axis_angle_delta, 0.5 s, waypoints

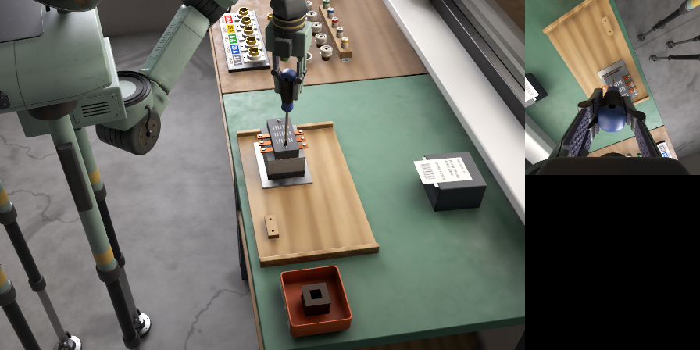R 572 -105 274, 1 0 -100, -81 59 -1, 31. Base. Camera 220 -1094 1012, 20 69 -69, 96 -30 -1

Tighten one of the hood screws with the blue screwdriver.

position: -0.2 -0.3 -0.4; rotation: 0.01 0.01 -1.00 64.5; gripper: 2.2
base: 0.0 0.0 0.0
